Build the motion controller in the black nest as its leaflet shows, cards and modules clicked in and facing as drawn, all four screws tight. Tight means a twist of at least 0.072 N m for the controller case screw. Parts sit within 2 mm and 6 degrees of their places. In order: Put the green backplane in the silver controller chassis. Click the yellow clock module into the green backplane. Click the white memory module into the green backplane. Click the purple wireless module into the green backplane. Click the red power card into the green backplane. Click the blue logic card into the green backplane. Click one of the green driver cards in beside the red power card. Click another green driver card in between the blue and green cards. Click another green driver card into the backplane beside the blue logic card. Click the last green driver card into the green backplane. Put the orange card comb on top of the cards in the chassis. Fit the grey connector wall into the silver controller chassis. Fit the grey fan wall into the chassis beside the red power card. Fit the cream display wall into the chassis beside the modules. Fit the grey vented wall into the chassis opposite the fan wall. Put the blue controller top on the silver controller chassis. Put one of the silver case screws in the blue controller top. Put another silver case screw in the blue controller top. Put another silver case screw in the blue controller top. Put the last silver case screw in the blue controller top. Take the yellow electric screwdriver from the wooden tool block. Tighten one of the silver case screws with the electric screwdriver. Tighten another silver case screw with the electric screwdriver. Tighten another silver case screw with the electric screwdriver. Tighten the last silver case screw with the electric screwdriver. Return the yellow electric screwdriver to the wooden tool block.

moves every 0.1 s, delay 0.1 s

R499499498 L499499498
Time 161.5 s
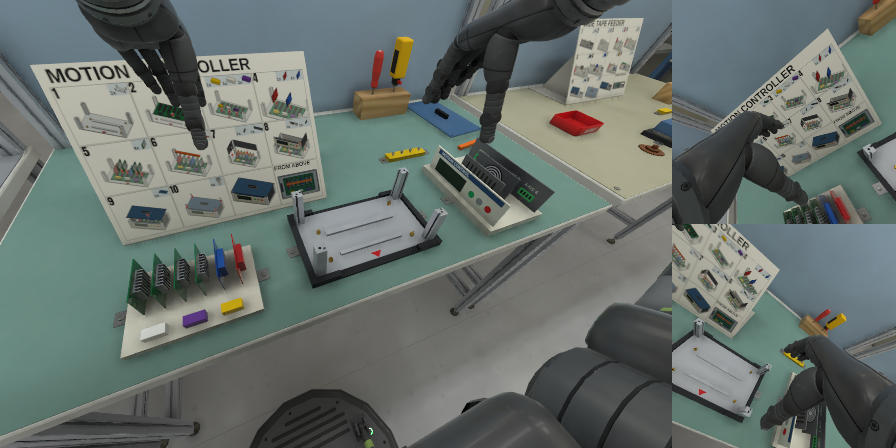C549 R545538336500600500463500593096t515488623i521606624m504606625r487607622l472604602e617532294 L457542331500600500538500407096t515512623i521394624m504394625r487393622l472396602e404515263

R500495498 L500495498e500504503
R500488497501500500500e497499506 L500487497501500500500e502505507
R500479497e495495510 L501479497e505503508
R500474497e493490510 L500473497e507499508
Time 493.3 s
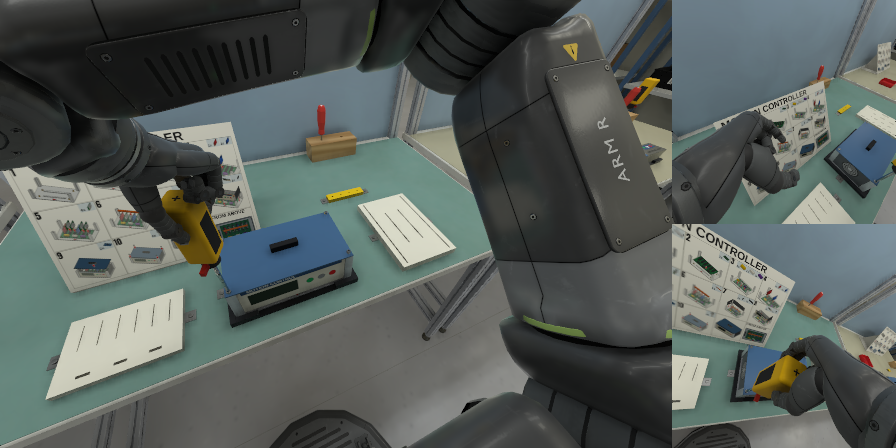C545 R454557309499600500504501600036t511522624i524572625m506574625r490543556l478542551e528503312 L378550323564577503505500400030t515485624i515422626m506456574r490460566l478462559e369541228

Rt508528492i498486497m499485496
Rt511528492m499484496
R503503500t514528492i498489498
Rt516527493i498491498m498485496
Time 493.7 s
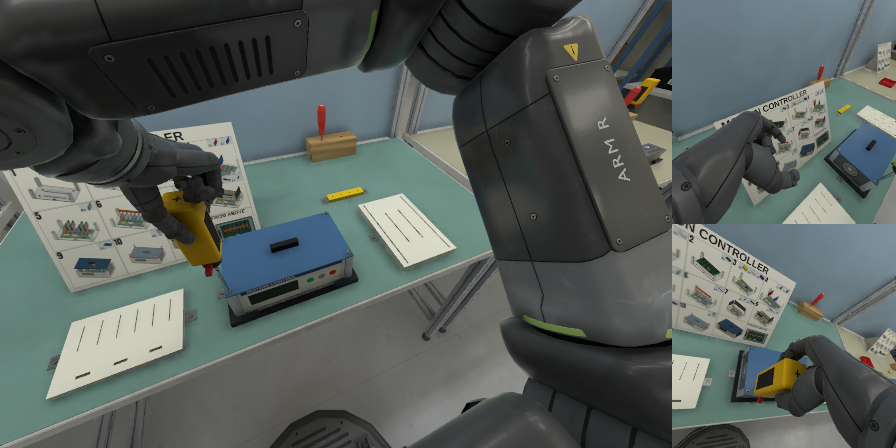C545 R454557309499600500502500600035t505521623i525569625m508574625r489544556l478542551e528503312 L378550323564576503505500400030t515485624i515422626m506456574r490460566l478462559e370541228

Rt519526494i498493499m497487497
Rt520524494i498494498m497488497
Rt520522495m497489497
Rt519520496i498495499
Rm497488497
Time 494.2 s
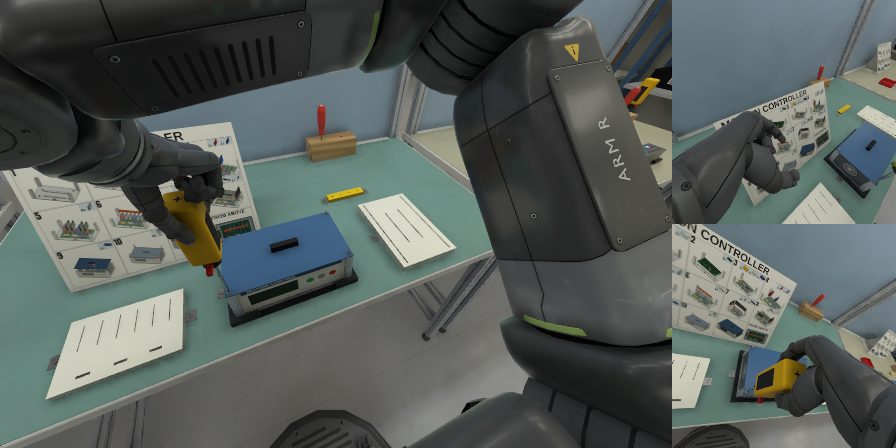C545 R454557309499600500501500600036t507521624i524569625m508574625r489543556l478542551e528503312 L378550323564577503505500400030t515485624i515422626m506456574r490460566l478462559e369541228

R502502500t519522495i498494499m497487497
R502499499
R502497499499500499500t520524494i498493498
R502498500499493500500m497486496
R502498500500487500500i498492498
R502498500500485500500t519525493
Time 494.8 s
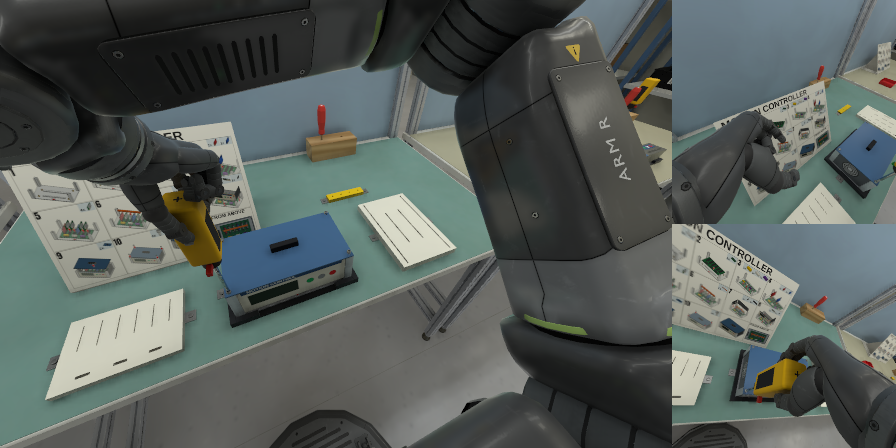C545 R454557309499600499493501600036t509520624i524570625m506574625r490543556l478542551e531504314 L378550323564576503505500400030t515485624i515422626m506456574r490460566l478462559e370541227

R501497501500485500500t517527492i498490498e511503506
R501497501500485500500t515528492
R501496500500486500500
R501495500500490500500t511527492m499489497
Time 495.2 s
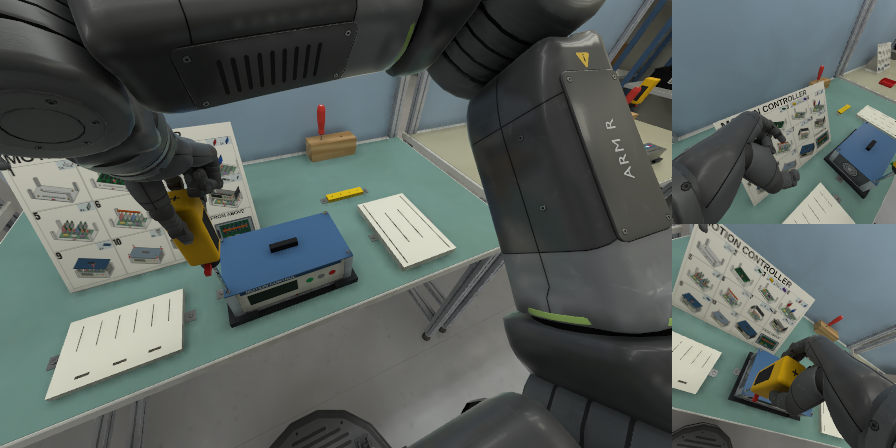C545 R454557309500600499469501595036t518520624i523572625m505572625r490543556l478542551e536506317 L378550322564577503505500400030t515485624i515422626m506456574r490460566l478462559e369541227

R501494500500493501500t508526493i499487497m500490497
R501494499500494501500t505524493m500491497
R501495499500494501500
R501495499500494500500t502521494i499488497m500492497
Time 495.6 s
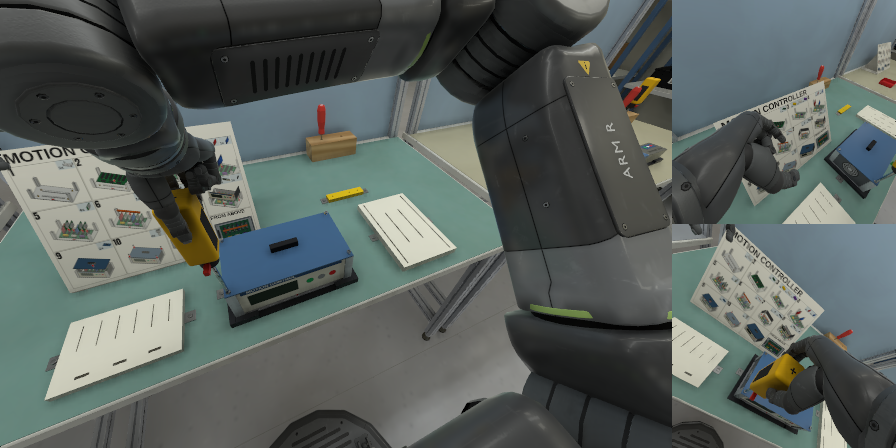C545 R454557309500600499458501591036t522521624i523573626m505571625r490543556l478542551e538507318 L378550322564577503505500400030t515485624i515422626m506456574r490460566l478462559e370541227

R501495500500495500500t500521495m500493498
Rt498521495
Rt497523494i499486497m500492497
hold
